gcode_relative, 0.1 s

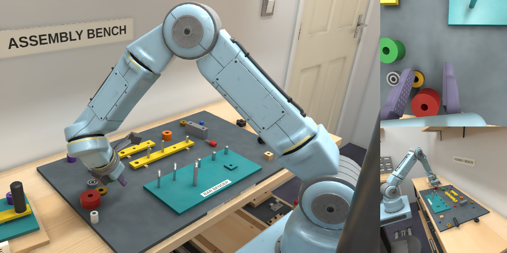R 509 190 70, 12 -51 -85, -98 -22 0, 42. Base. Camera -161 614 622, 64 -63 -44, -68 -73 5

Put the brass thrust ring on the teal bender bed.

G91 G1 X5.7 Y3.9 Z-1.5 A-0.1 B-0.2 C5.9 S42.0
